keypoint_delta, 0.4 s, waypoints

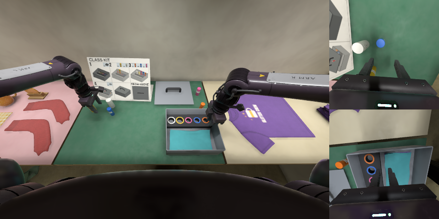R 249 532 293, 0 100 1, 0 1 -100, 22. L -415 550 406, 0 100 0, 0 0 -100, 60. Base. Head 0 55. Camera 661, 0 82 58, 100 0 0

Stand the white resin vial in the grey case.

R502504507500499499500499499 L502503507500499499500500499 B563480501
